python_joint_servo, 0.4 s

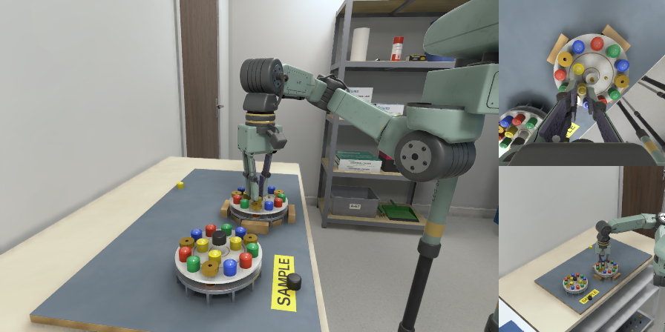R joints 60 108 -74 124 -67 93 -59, 597 39 93, 1 0 -100, -81 -59 0, 15. Torso joints 618. Base. Camera 542 596 315, 13 -95 -28, -99 -14 2
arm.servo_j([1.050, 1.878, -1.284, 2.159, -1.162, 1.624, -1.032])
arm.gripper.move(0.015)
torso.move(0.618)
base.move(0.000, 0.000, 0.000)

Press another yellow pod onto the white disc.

arm.servo_j([1.050, 1.875, -1.290, 2.163, -1.168, 1.620, -1.031])
arm.gripper.move(0.014)
